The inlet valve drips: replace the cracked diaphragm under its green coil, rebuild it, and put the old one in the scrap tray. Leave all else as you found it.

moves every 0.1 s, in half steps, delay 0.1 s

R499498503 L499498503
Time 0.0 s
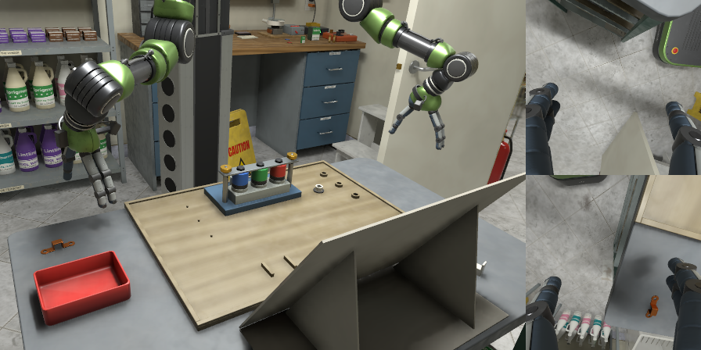C527 R417617449500600500578500437126t500425646i512574647m488574647e449553522 L625617553500600500422500563126t500575645i512426647m488426647e575530593

R499492503 L499492503e504490498
R499480503e501482497 L499480503e504478498
R499466503e500468500 L499466503e504464498
R499462503e500460500 L497462504e504456498
R500470504e502468499 L497468504e504464498
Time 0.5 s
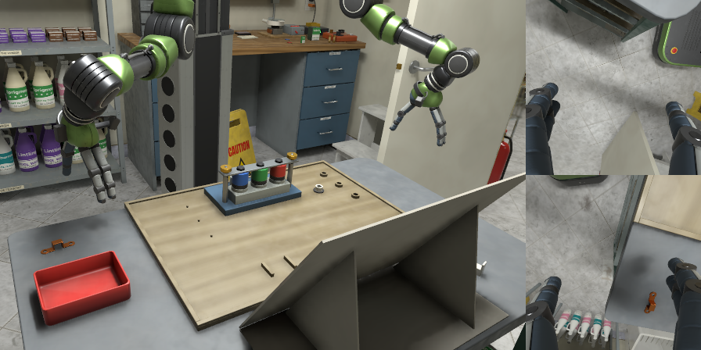C527 R417614449500600500578500437126t500425646i512574647m488574647e448551522 L625614553500600500422500563126t500575645i512426647m488426647e575527593

hold
hold
hold
R512484485497494499500t500503500i500497500m500497500 L501488479498498496500t500497500i500504500m500504500
R527468466493486499500t500511500i500489500m500489500 L501476454495494491500t500488500i500512500m500512500
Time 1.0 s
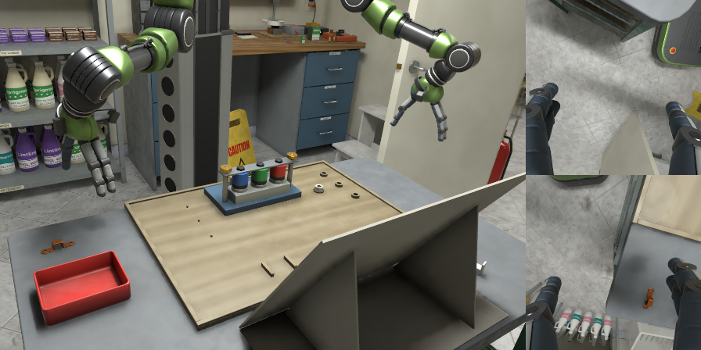C527 R417610449500600500578500437126t500425646i512574647m488574647e449547522 L625610553500600500422500563126t500575645i512426647m488426647e575523593

R547452447490476498500t500512500i500489500m500489500 L498462422491492487500t500488500i500512500m500512500
R565442438488468499500t500511499i500489499m500489499 L491454403490488485500t500489500i500511500m500511500
R583438439490462498500t500511499i500490499m500490499 L479450389490486485500t500489500i500511500m500511500
R594440447490460498500t500511500i500489500m500489500 L468450386488484486500t500489500i500511500m500511500
R602446461492458497500t500512500i500488500m500488500 L457454390487484488500t500489500i500511500m500511500
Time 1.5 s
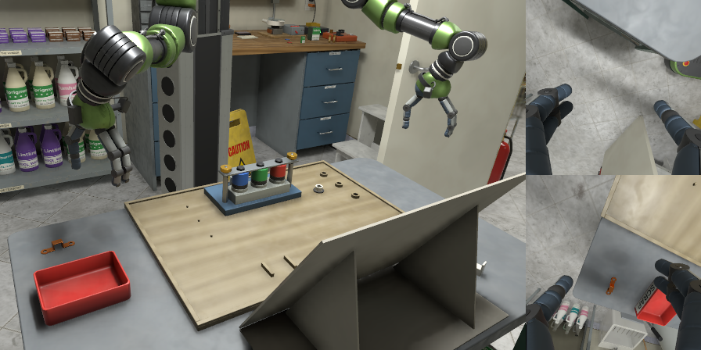C527 R430600437501600494590496456097t500442645i512556646m488556646e451546519 L623601533511599495418511556097t500558646i512444647m488444647e573520586

R604450476494456496500t500513500i500487500m500487500 L447456392488484490500t500489500i500511500m500511500
R608458492496456497500t500512500i500488500m500488500 L436460398490482494500t500489500i500511500m500511500
R608464505499456498500t500512500i500488500m500488500 L425464401489482497500t500489500i500511500m500511500
R606472518499456498500t500512500i500488500m500488500 L415470409490482498500t500489500i500512500m500512500
R603476526502454499500t500512500i500488500m500488500 L408472412491482500500t500488500i500512500m500512500
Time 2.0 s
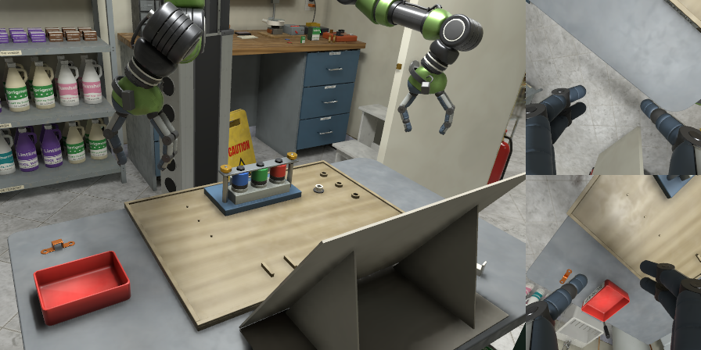C527 R454590433505600492599494488061t500461646i512539647m488539647e457546520 L610593509518598489412521543064t500541646i512460647m488460647e567517577

R598480538502454499500t500512500i500488500m500488500 L399476421492482502500t500488500i500512500m500512500
R593484546504456500500t500504500i500497500m500497500 L394478429493482504500i500508500m500508500
R588490558504456500500t500516495i500488497m500488497 L388484438496482506500t500489497i500509498m500509498
R584492563505456502500t500504500i500495500m500495500 L384484445497480508500t500496500i500504500m500504500
R576494569505456502500t500513496i500489497m500489497 L380488454498482510500t500490497i500508498m500508498
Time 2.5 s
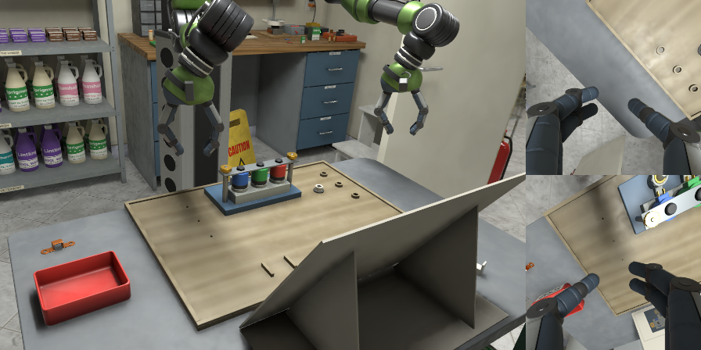C527 R474587440507600496598494519036t500474645i512527646m488527646e461548527 L590589492518598488407521530036t500527645i512474647m488474647e557517570

R567496569506458504500t500496502i500500501m500500501 L378490459499482512500t500479492i500516495m500516495
R552498561505466502500 L375492467502482513500t500496499i500504499m500504499
R535498547505474502500 L374492473504482512500t500508503i500495502m500495502
R519498528i500502501m500502501 L371494481505484513500t500513505
L371496485506484512500
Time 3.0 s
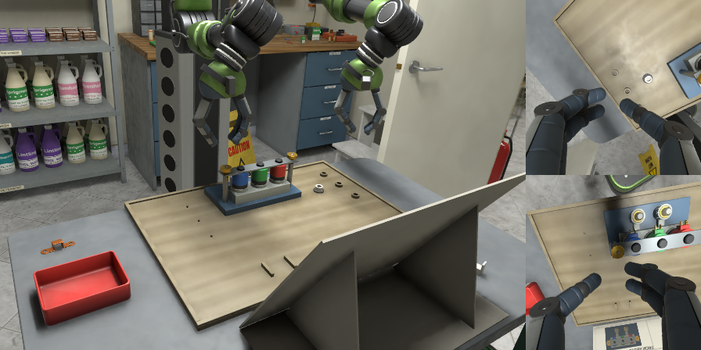C527 R488586454504600502588495547029t500476645i512522646m488522646e461550536 L560587482511599492402512515022t500519644i512481646m488481646e546517566

L372498491507484514500
L377498498507486514500
L399498505507488514500
L425498507505492511500
L456498507
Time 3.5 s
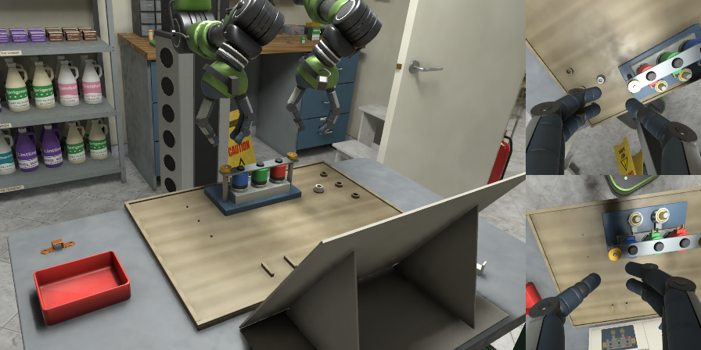C527 R488586455505600502587495548030t500476645i512523647m488523647e461550537 L534587480502600499400502505029t500524645i512477647m488477647e536519565

L480498506502498504500
hold
L499498503
hold
hold
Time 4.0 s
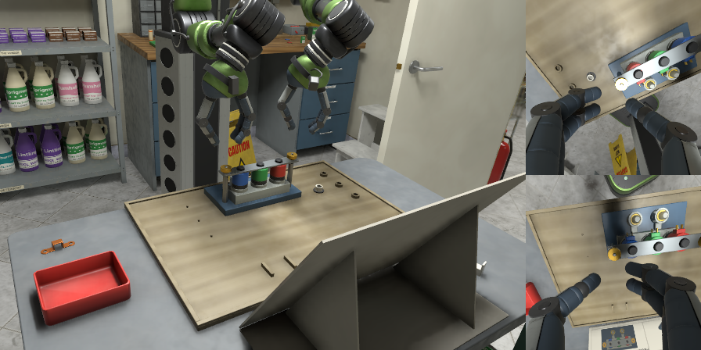C527 R489586455505600502587495548030t500476645i512523647m488523647e461550536 L530587481500600500400500503029t500524645i512477647m488477647e534519565

hold
R498496505 L498496505
R499496507 L499496507
hold
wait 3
R502498504 L503498505
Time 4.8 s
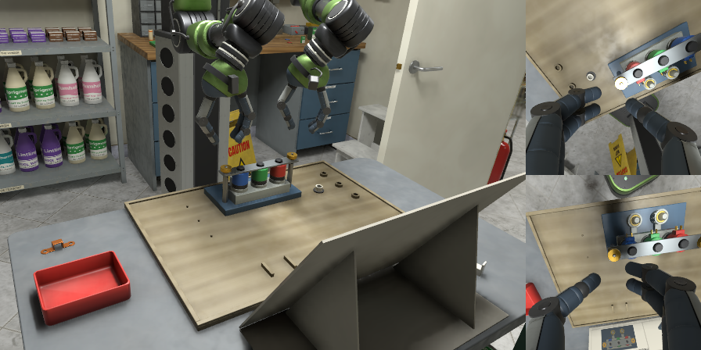C527 R489586456505600502587495548030t500476645i512523647m488523647e461550537 L530586481500600500400500503029t500524645i512477647m488477647e534520566

R507498505500498500500 L508498507 B499499498
R514498506 L514498509500498500500 B498497496
R522498507500498500500 L519498511 B497496495
R526498507500496500500 L522498513499496498500 B497495494
R533498508 L530498514499496498500 B496494492
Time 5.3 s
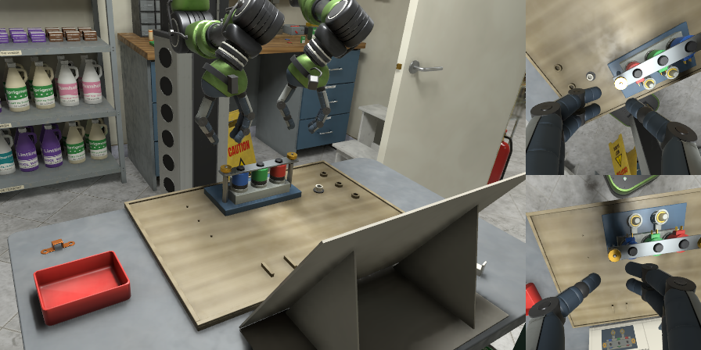C527 R488586456504600502587495548030t500476645i512523647m488523647e459550536 L530586481500600500400500504029t500524645i512477647m488477647e533520565

R540498509500496500500 L536498518500496500500 B495493491
R547498512500496500500 L543498518500496500500 B494493490
R552498514499494498500 L547498521500494500500 B494492489
R556498514499494498500 L552498523500494500500 B493491488
R561498514499494498500 L555498524500494500500 B492490487
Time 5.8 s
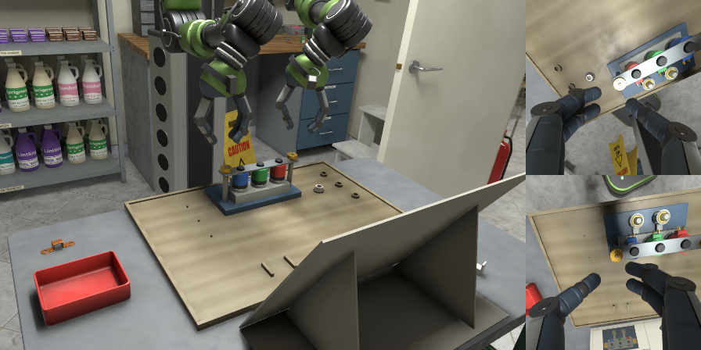C527 R488586455504600502587495548030t500476645i512523647m488523647e455549534 L529586481500600500400500504029t500524645i512477647m488477647e531523565

R565498514500492500500 L559498524500494500500 B492490485
R569498516500492500500 L563498526500492500500 B492489484
R574498518500492500500 L566500529500492500500 B491488484
R577498519502492499500 L572500531500492500500 B491487484
R579498518501492497500 L572498531499492498500 B491487483
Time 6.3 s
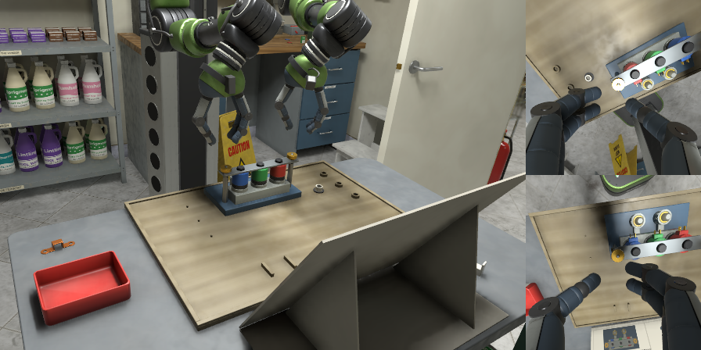C527 R487586455504600502588495548030t500476645i512523647m488523647e449548530 L528586480500600500400500504029t500524645i512477647m488477647e527526564

R582498519499492498500 L575498531499490498500 B490487482
R583498518500492500500 L575498531502490499500 B489487482
R584496520500490500500 L577498532500490500500 B490487482
R586496519500490500500 L577498532500492500500 B490487482
R586498519499490498500 L577500532500492500500 B490487482
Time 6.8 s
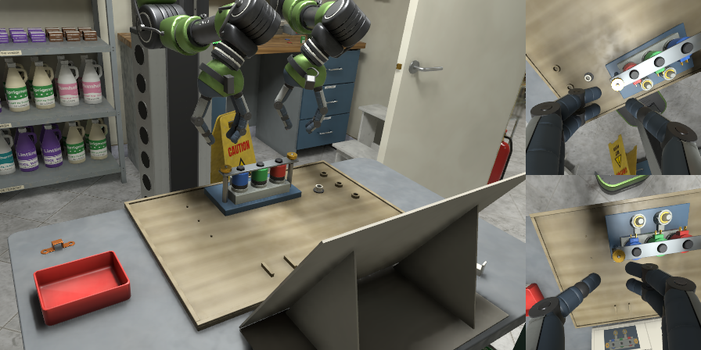C527 R486586455504600502588495548030t500476645i512523647m488523647e443546526 L528586480500600500400500504029t500524645i512477647m488477647e522529563

R586498519499492498500 L576498531500492500500 B490487482
R583498518499492498500 L576498531500492500500 B490487482
R581498517500492500500 L574498530500492500500 B490487483
R578498516500492500500 L572498531501492497500 B491487483
R576498517500492500500 L569498530501492497500 B491488484
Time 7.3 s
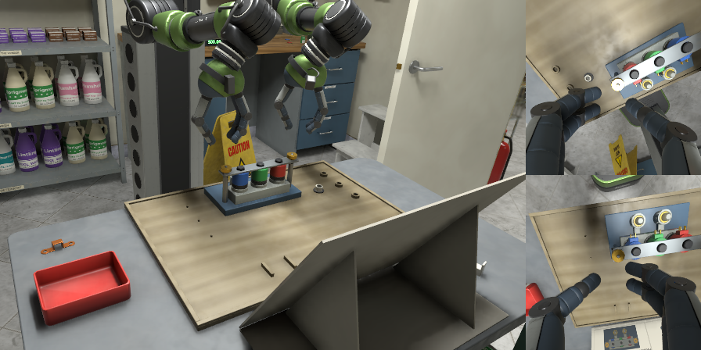C527 R487586455504600502588495548030t500476645i512523647m488523647e439542523 L528586480499600499400499504029t500524645i512477647m488477647e517530562

R574498516501492497500 L566498527500492500500 B491489484
R571496515499492498500 L563500526500492500500 B492490485
R565496516499492498500 L560498525500492500500 B493490486
R561498514500494500500 L557498523500494500500 B493490488
R556498512500494500500 L551498521500494500500 B494491489
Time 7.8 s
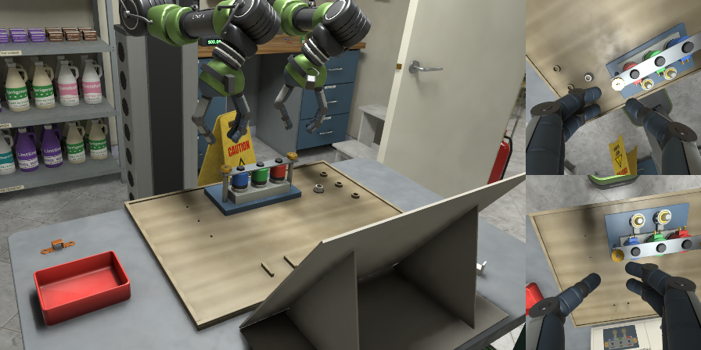C527 R487586455504600502587495548030t500476645i512523647m488523647e436538521 L528586481500600500400500504029t500524645i512477647m488477647e513531561

R548498511 L543498518500494500500 B494492489
R544498511500496500500 L538500517 B495493490
R537498510500496500500 L535498516499496498500 B496494492
R531498509 L530498514 B497496494
R526500507500496500500 L523498511500496500500 B497497495
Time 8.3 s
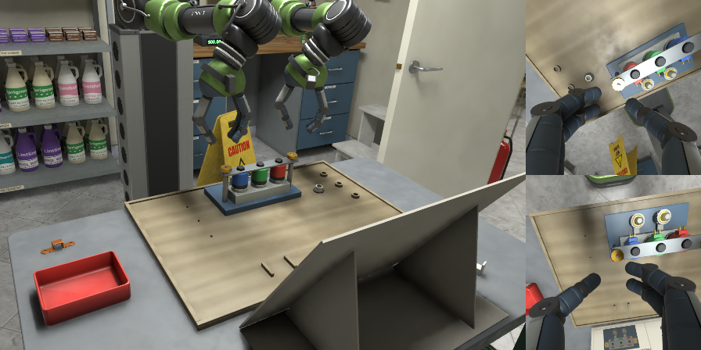C527 R487586455504600502588495548030t500476645i512523647m488523647e434534519 L529586480500600499400500504029t500524645i512477647m488477647e511531559

R521498505 L518498509 B497497496
R511498503 L510498506
R504498503
hold
L501500502
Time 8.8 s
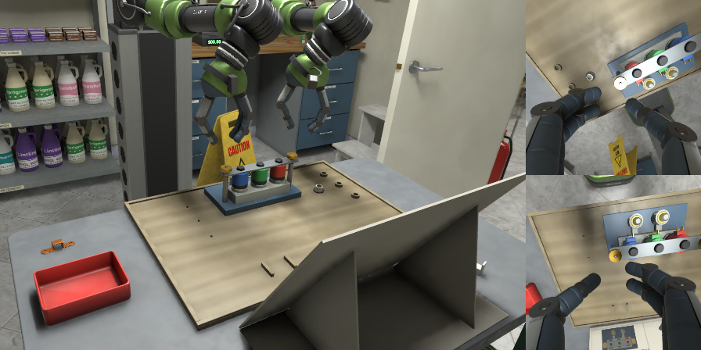C527 R488586456504600502587495548030t500476645i512523647m488523647e435532519 L529586481500600499400500503029t500524645i512477647m488477647e510531559

hold
L499498503
hold
hold
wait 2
R499506503500510500500t500501500 L495508503500508500500i500501500m500501500
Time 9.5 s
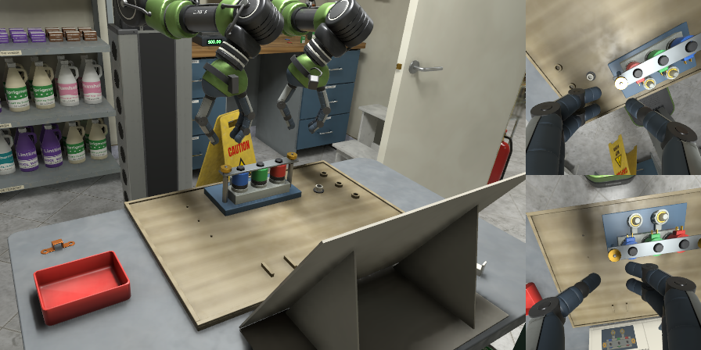C527 R488586456504600502587495548030t500476645i512523647m488523647e435532519 L530586481500600499400500503029t500524645i512477647m488477647e510531559

R498516505500520500500 L492518502500518500500
R499528507500532500500 L485530501500530500500
R498534510500540500500 L482538500500538500500
R499538512499544498500 L480542501499544498500
R499540512499546498500 L482542500499544498500
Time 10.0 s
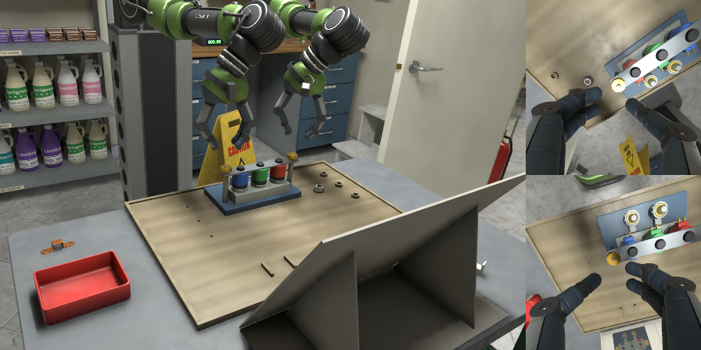C527 R489590456504600502593495536029t500477645i512523647m488523647e436531517 L528590481500600500401500516029t500524645i512478647m488478647e510529557

R498536510500548500500 L486536503502546499500
R498532505502548499500 L492526502502546499500
R497530504502546499500 L496518502500546500500
R497526504500544500500 L499516503500544500500
R497520504500538500500 L497516504500544500500
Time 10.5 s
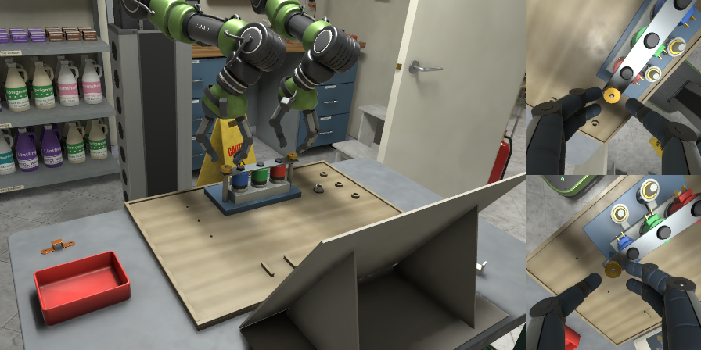C527 R489598458505600500600495501029t500477645i512523647m488523647e439527514 L526599481500600500413500549029t500524645i512478647m488478647e509524551

R497514504500528500500 L497514504500542500500
R499506503500516500500 L497510504500534500500
R497502504 L497506504500526500500
hold
L497500504
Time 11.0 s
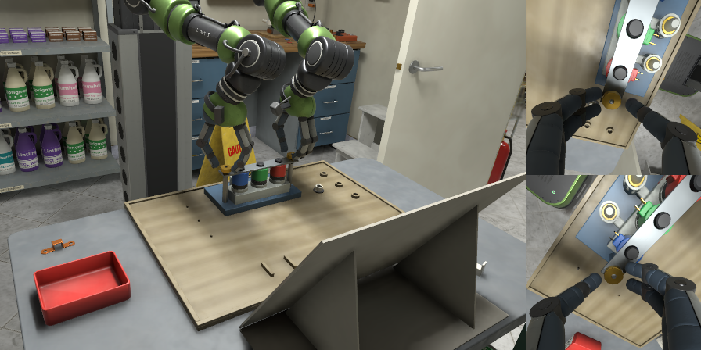C527 R489602458505600499597495478029t500477645i512523647m488523647e440524511 L526603481500600500433500574029t500524645i512478647m488478647e509519545

hold
hold
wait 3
R498498501499500498500 L497496504
hold
R496498502
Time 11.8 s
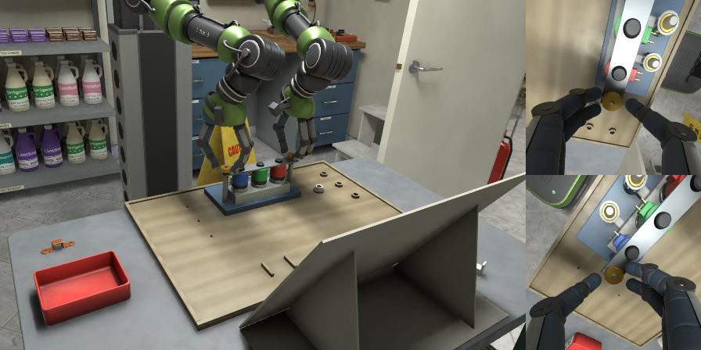C527 R489602458505600499597495478029t500477645i512523647m488523647e440524511 L525603481500600500435500576029t500524645i512478647m488478647e509518545

R496498502
hold
hold
R497502504500496500500t500504500i500496500m500496500 L498500505499496498500t500496500i500504500m500504500
R497506504500492500500i500495500m500495500 L498504505499494498500t500495500i500505500m500505500
R497506504t500504500i500495500m500495500 Li500505500m500505500
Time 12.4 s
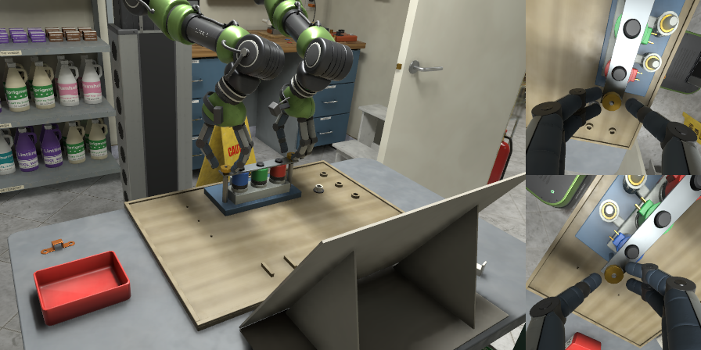C527 R489603458505600499597494478028t500477645i512522647m488522647e440525511 L525603481500600500434500575027t500523645i512479647m488479647e509518545

Rt500504500i500495500m500495500 Lt500495500i500505500m500505500
R499500503t500504500i500495500m500495500 L497498504500498500500t500495500i500505500m500500499
R499498503500494500500t500502500i500499500m500495500 L498498505500492500500t500495500i500499500m500499500
R499498503500458500500t500501500i500499500m500499500 L497498504500454500500t500496498i500504498m500505498
R498500501500418500500t500506498i500495498m500496498 L499498503499412498500t500492496i500508497m500510497
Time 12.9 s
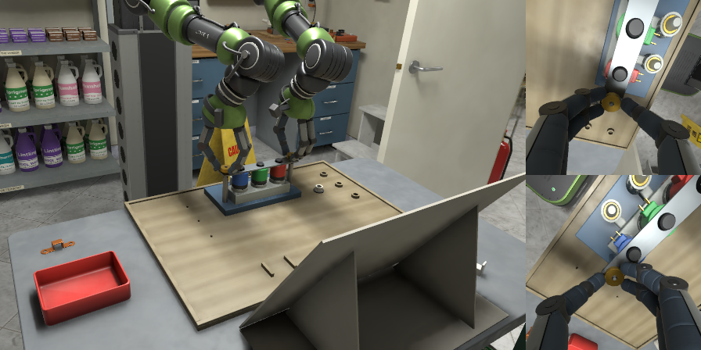C527 R489604458505600499598495482018t500482646i512517647m488516647e440525511 L525604481500600500432500573018t500517646i512483647m488481647e509519545

R498500501500390500500t500511496i500491497m500493497 L499498503500382500500t500491496i500510497m500511497
R499498503500382500500t500515494i500487495m500491496 L499496503498372501500t500490496
R499496503500378500500 L497496504498370501500t500489495i500509497m500510497
R499496503498378501500 L497496504498368501500t500487495m500511497
R499496503497378499500m500492497 L497496504498368501500
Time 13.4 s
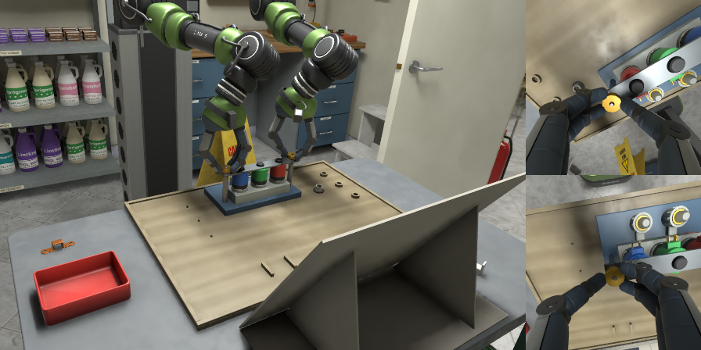C527 R489604457505600504584494554015t500483645i512516647m488514646e434533519 L525604480501600501400501500015t500517645i512485646m488484646e508531559

R497496504497378499500 L497498504496368502500t500488495
R497496504497378499500 L497498504497368499500i500510496m500510496
R497498504499378498500 L498498505497368499500
R497498504499378498500 L498498505497368499500
R497496504499382498500 L497498504497374499500i500508497
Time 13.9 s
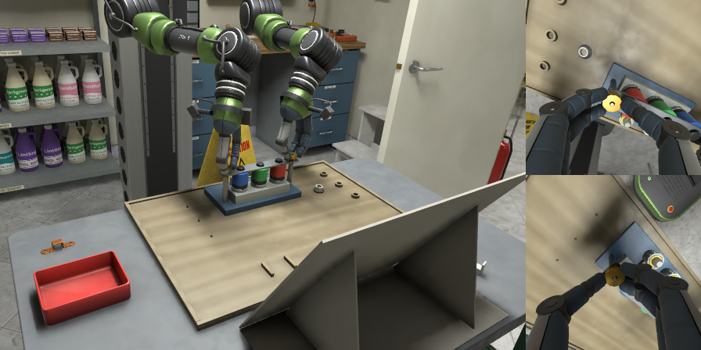C527 R489604457500600506515494599015t500483645i512516647m488514646e424541528 L526604480500600501438501421015t500517645i512485646m488485646e501542575

R496496502498410496500 L497496504496404497500
R496496502498442496500 L496496502496440497500
R496496500499472498500 L496496502498470496500
L496498502499488498500
hold
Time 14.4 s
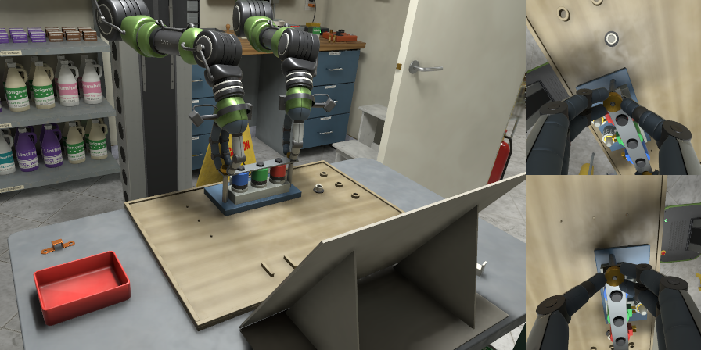C527 R490604458497600504447495584014t500483645i512516646m488514646e418544530 L526604480500600500510500400015t500518645i512486646m488485646e496545580

hold
R496494500t500510496i500491497m500494498 L497494504t500489496i500506498m500506498
R496492500500506500500t500503499i500497499m500498499 L496492502502508499500t500496499i500502499m500502499
R494492501500540500500t500499500i500501500m500501500 L496492505502544499500t500501500i500499500m500499500
R494492501500578500500t500498500i500502500m500502500 L496494505502586499500t500502500i500498500m500498500
R494494501499608498500t500497500i500503500m500503500 L496496505499616498500t500503500i500497500m500496500
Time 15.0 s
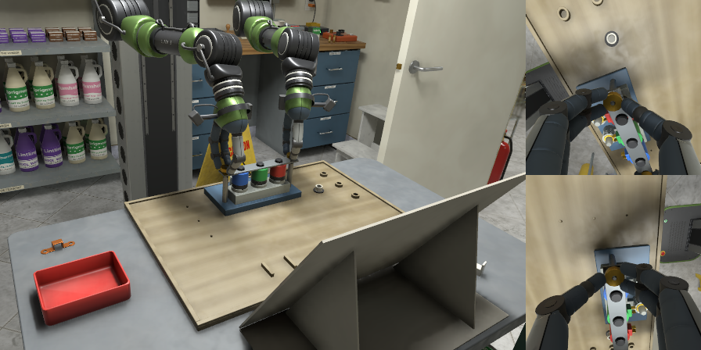C527 R489604458497600505451494587017t500482645i512517647m488515646e418543530 L526603480500600500504500400017t500519645i512484646m488485646e496545580

R496498502499620498500t500497500i500505500m500503500 L496498502500630500500t500503500i500497500m500496500
R498498501500622500500t500496500m500505500 L497498499500632500500m500497500
R500498500500622500500 L501496497501634502500t500501500
R499498498499622503500 L500498500501634502500t500499500
R498498501499624503500 L498496501501634502500
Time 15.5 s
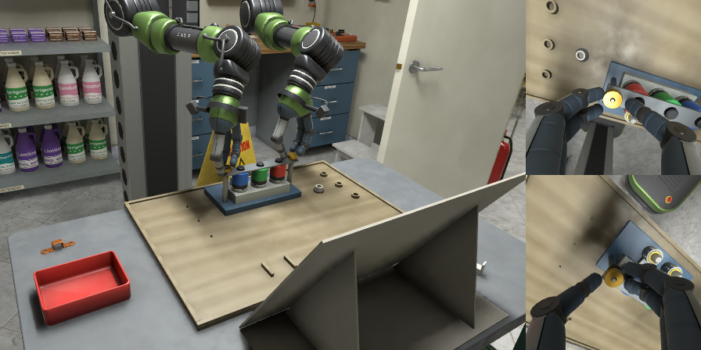C527 R488603458502600506527494596026t500477645i512521647m488520646e426539526 L525603481502600500428502431025t500523645i512481646m488481646e503539571

R497496504501624502500m500501500 L497496504501634502500t500500499i500498500m500498500
R497496504501622502500 L497496504503634501500t500501500i500497500
R497496504501622502500 L498496505503634501500
R497496504501618502500 L497496504503628501500m500499500
R495496503501594502500 L498498505503600501500
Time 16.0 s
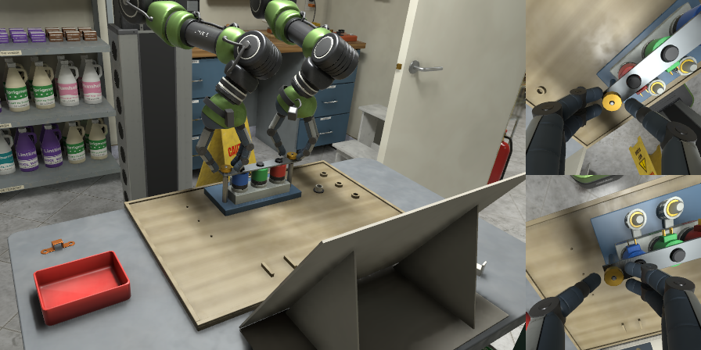C527 R489603458506600501597494526029t500476645i512522647m488522646e437530516 L526603481501600499407501536027t500523645i512478646m488479646e509526553

R495496503501562502500 L498500505504566498500
R497496504500530500500 L496500506502532499500
hold
R497498504
hold
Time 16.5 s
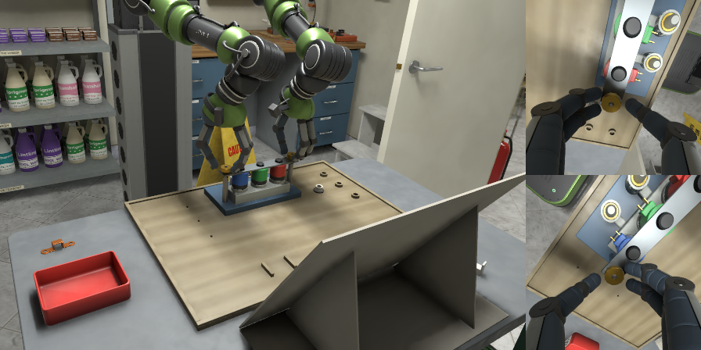C527 R489603458505600499598495480029t500476645i512522647m488522646e440525511 L525604481500600500435500576028t500523645i512478646m488478646e509519545

hold
R498502501500496500500t500503500i500496500m500497500 L501496502502498499500t500497500i500503500m500502500
R498504501500494500500t500505500i500495500m500495500 L501496502502494499500t500495500i500504500m500504500
R499502503500494500500i500495500 Li500504500
Rt500505500i500495500m500495500 L497496504499496498500t500495500i500504500m500504500
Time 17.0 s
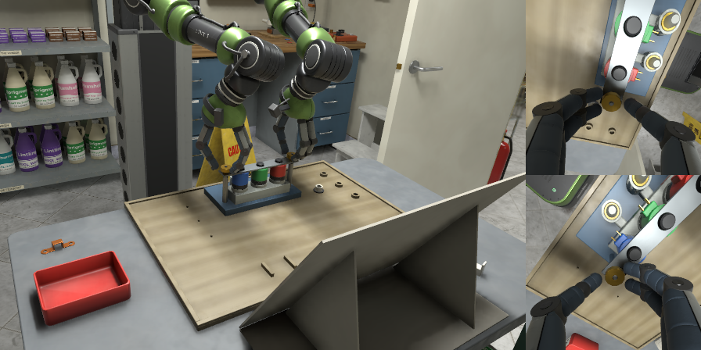C527 R488604458505600499598495481024t500478645i512520647m488520646e440525511 L526604481500600501434500575024t500521645i512480646m488480646e509518544

Rt500505500i500499500m500495500 L497496504t500495500i500504500m500504500
R497498504500492500500t500499500m500495500 L497496504498492501500t500501500i500504500m500504500
R498498501499458498500t500501500i500498500m500499500 L499498503498454501500t500499500i500499500m500500501
R498498501499420498500t500506498i500493498m500496499 L499498503500412500500t500494498i500503499m500504499
R499498503500392500500t500512496i500490497m500494498 L499498503499382498500t500487495i500506497m500507497
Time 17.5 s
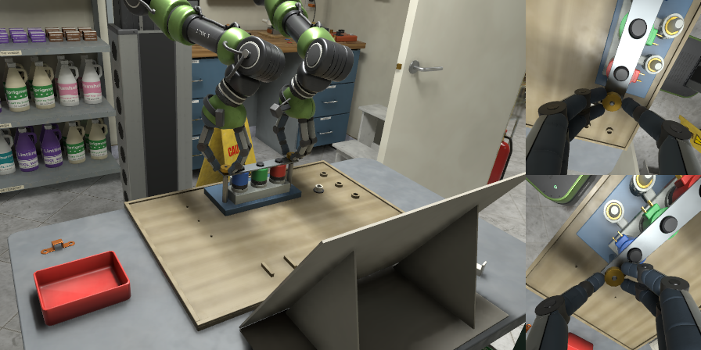C527 R489604458505600500599495491019t500480646i512518647m488515647e440525512 L526603481500600500427500568019t500519646i512483647m488483647e510520546

R499498503500382500500t500512495i500490496m500493497 L497496504498372501500t500484494i500510497m500510496
R499498503498380501500t500513495i500489496m500492497 L499496503498370501500
R499498503498380501500m500492496 L499496503498368501500i500510497
R499496503497378499500t500513495i500489496 L499496503497368499500
R499496503499378498500 L499496503497368499500i500510496
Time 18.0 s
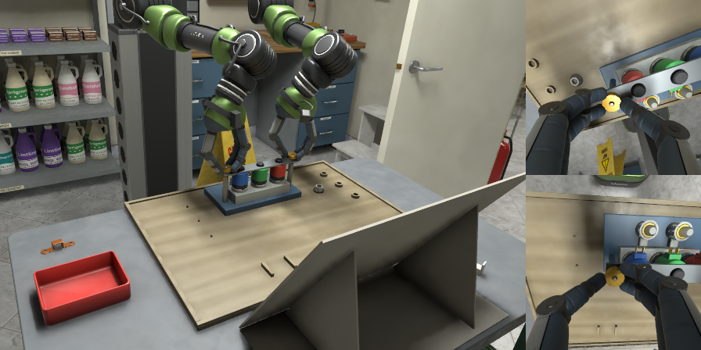C527 R489604457504600505572494570015t500483645i512516647m488514646e432535522 L525604480501600501402501481015t500516645i512484646m488484646e507533562

R497496504499378498500m500492497 L499496503497368499500
R497496504497380499500 L499496503497368499500
R497498504497380499500 L500496504497368499500
R497498504499384498500 L500496504496374497500
R496496502498410496500 L499496503496404497500
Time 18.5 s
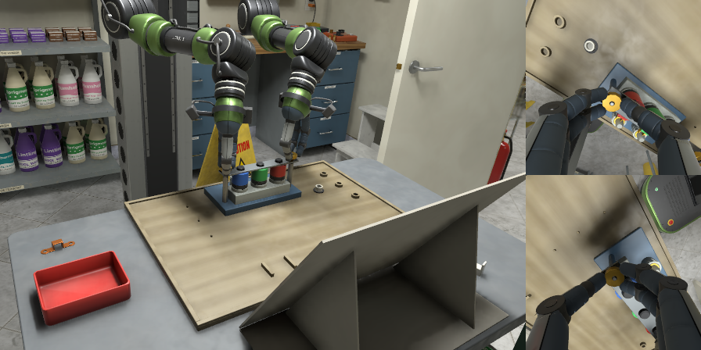C527 R489604458498600506487494599015t500483645i512516647m488514646e422542529 L526604480500600502464502407015t500517645i512485646m488485646e500543577

R496496502498442496500 L499496503496438497500
R496496502499472498500 L499498503496470497500
L499498503499488498500
hold
hold
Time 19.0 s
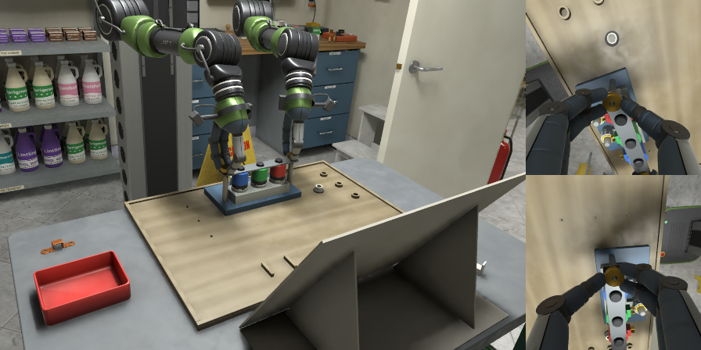C527 R490604458497600504446495584015t500483645i512516647m488514646e418544530 L526604480500600500511500401015t500517645i512485646m488485646e496545580

hold
R496494500t500506498i500494498m500496499 L499494503t500493498i500505499m500504499
R496492500502506499500t500499500i500499500m500499500 L498492501499506498500t500501500i500501500m500501500
R496492500502540499500t500499500i500502500m500501500 L498492501500542500500t500501500i500499500m500499500
R496494500500578500500t500498500i500503500m500503500 L499494503502584499500t500502500i500497500m500497500
R496496500500608500500t500497500i500504500m500504500 L498496501500616500500t500503500i500496500m500496500
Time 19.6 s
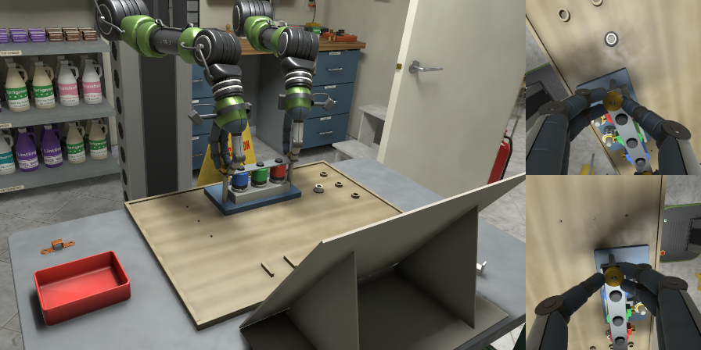C527 R489603458497600505451494587018t500481645i512517647m488515647e418543529 L526603480500600500504500400018t500519646i512484647m488484647e497545580

R498498501500620500500t500496500i500505500m500505500 L496498502500630500500t500504500i500496500m500495500
R500498500498622501500t500496500m500505500 L497498499499634503500t500504499i500496500m500496500
R500498500498622501500t500498500 L498498501501634502500
R498498501499624503500 L498498501501634502500t500501500
R496496502501624502500 L497496504501634502500m500499500
